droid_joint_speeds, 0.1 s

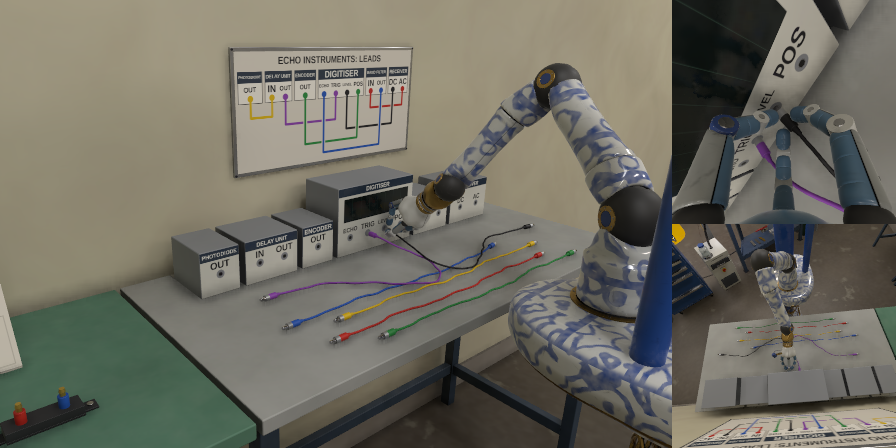R joints 30 48 31 109 27 -25 134, 692 -49 921, 76 -4 -64, -64 1 -76, 19, tips 0 -16 144, 17 7 146, -16 8 146. Torso joints 568. Base. Camera -330 1025 1435, 72 -61 -33, -64 -77 2

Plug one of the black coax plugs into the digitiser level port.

[0.00, 0.04, 0.00, -0.02, -0.02, -0.02, 0.00, 0.83, 0.000, 0.000, 0.000, 0.000, 0.000, 0.000, -0.002, 0.011, 0.009, 0.000, 0.000, 0.000, 0.00]
